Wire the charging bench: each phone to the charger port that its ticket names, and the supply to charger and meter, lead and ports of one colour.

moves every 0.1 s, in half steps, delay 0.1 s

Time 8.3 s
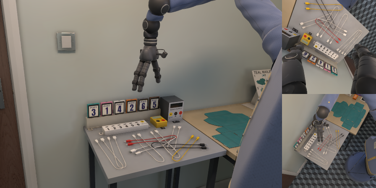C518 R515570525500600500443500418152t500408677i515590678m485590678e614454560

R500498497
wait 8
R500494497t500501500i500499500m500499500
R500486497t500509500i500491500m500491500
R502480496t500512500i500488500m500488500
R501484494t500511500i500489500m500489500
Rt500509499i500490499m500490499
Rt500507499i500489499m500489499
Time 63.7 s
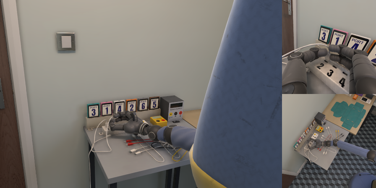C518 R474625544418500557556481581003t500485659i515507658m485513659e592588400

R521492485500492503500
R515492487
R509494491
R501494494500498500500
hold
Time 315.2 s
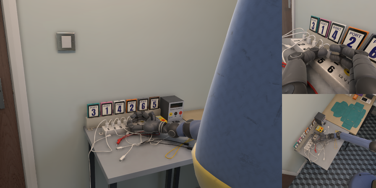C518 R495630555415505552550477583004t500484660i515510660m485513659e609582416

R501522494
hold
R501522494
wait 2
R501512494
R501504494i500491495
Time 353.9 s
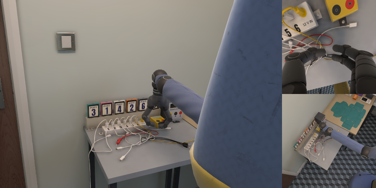C518 R531633540500600500600500501016t500480659i515518660m485518660e579579418

R511540519502482499500
R507536507502490499500
R502528499
R500520497
R500508497
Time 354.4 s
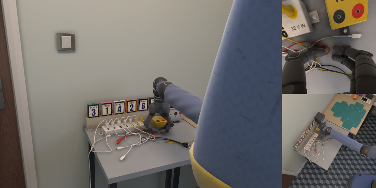C518 R532642543501600500600499510016t500480659i515518660m485518660e579578420

hold
R500498497
hold
hold
hold
R503496498501498502500t500505500i500495501m500495501
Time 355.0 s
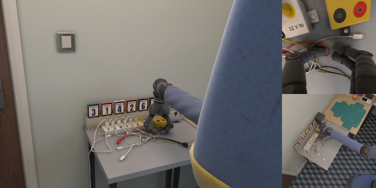C518 R533643543500600500600500509016t500480659i515518660m485518660e579578420

R506496498
R508496497t500505500i500495500m500495500
Rt500504500i500494500m500494500
Rt500504500i500494500m500494500
Ri500495500m500495500
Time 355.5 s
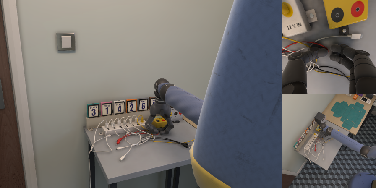C518 R534643543500600500599500510002t500486659i515511661m485511661e579578419

Rt500504500i500494500m500494500
R499498498t500504500i500494500m500494500
Rt500505500m500495500
R500498497t500505500
Rt500505499i500498499
Rt500502498m500498498
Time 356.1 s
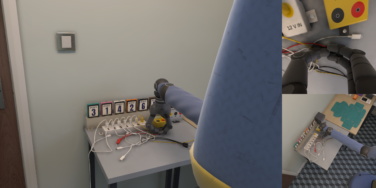C518 R534643543500600500599500510000t500491660i515505661m485504661e579578419

Rt500504496i500494497m500495497
R504498499t500507495i500492496m500493496
R508494501500496500500t500508495i500492496m500493496
R517488503500494500500
R529484506500492500500
R540486511499488498500
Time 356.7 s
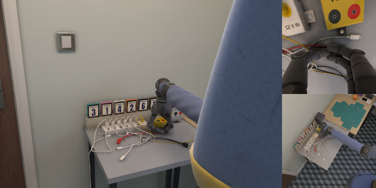C518 R537642544500600500599500514000t500491659i515504661m485503660e580579419

R549488514499486498500
R553490516500486500500
R556492517500486500500
R552494514500486500500
R546496514500488500500
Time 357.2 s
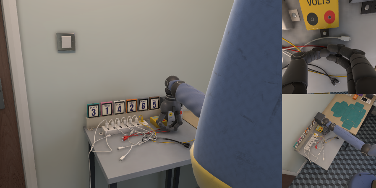C518 R551640548500600500596500527000t500491659i515504661m485502660e585578421

R536496509500490500500
R526494506500492500500
R514494502
R507496500
hold
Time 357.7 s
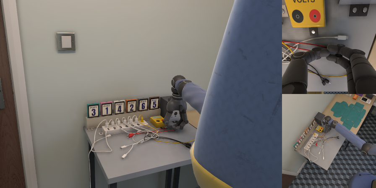C518 R556640550500600499595500532000t500491659i515504661m485502660e587578422

hold
hold
R504496499
R512496504500498500500
R525498507
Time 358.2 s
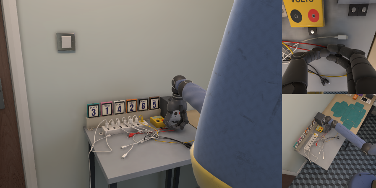C518 R558640551500600499595500533000t500491659i515504661m485502660e587578423

R531498510500496500500
R541498513502494499500
R548496515502494499500
R550498516501494502500
R549498517501494502500
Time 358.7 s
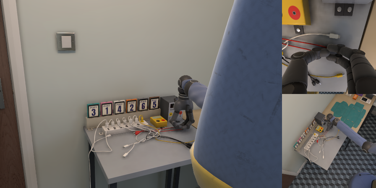C518 R570641555499600500593501538000t500491659i515504661m485502660e591577425

R545498515502496499500
R538496512502496499500
R527498507
R518496504500498500500
hold
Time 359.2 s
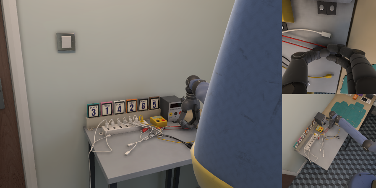C518 R577641558500600500592500540000t500491659i515504661m485502660e593576427

hold
hold
hold
hold
hold
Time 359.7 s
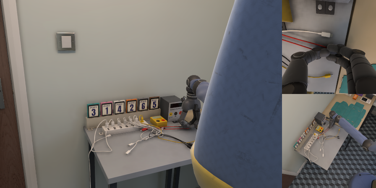C518 R577641558500600500592500540000t500491659i515504661m485502660e594576427

R502496496
R504496495
R508494494500502500500
R513492491500504500500
R520490486500506500500
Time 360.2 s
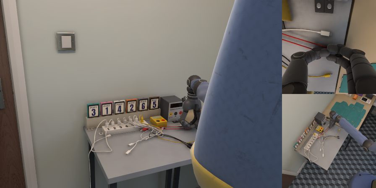C518 R579640557500600500592500539000t500491659i515504661m485502660e594576426

R523488484500508500500
R527486483500510500500
R529486482500510500500
R528488480500510500500
R528488480500510500500
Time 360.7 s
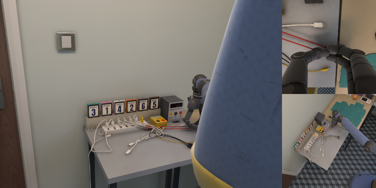C518 R586638553500600500595500531000t500491659i515504661m485502660e597579422

R529488482499508498500
R526488484499508498500
R522490487500508500500
R516492488
R511492492500502500500
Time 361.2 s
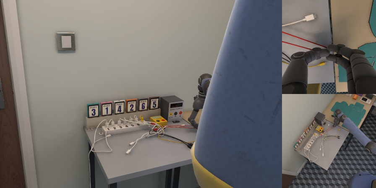C518 R591636550500600500597500524000t500491659i515504661m485502660e599581418

R507494495
hold
hold
hold
R500490497
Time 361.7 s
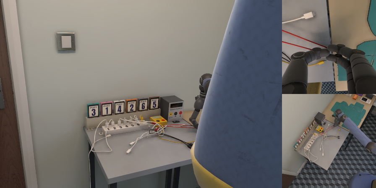C518 R592636549500600500597500524000t500491659i515504661m485502660e599581418

R500484497
R503472498502500499500
R503464498
R505458497
R505460497
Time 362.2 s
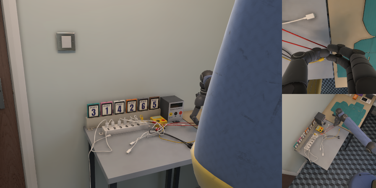C518 R593629549500600501597499524000t500491659i515504661m485502660e600581418

R508472497
R510492497
R514512500
R517526500
R517534500
